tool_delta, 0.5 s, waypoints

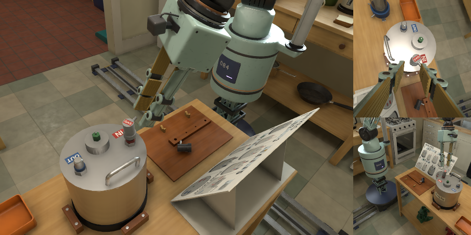R -33 393 431, -38 93 -4, -33 -10 94, 41. Camera 720, 6 69 72, 100 -9 0

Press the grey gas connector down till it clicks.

R522511514515469468500
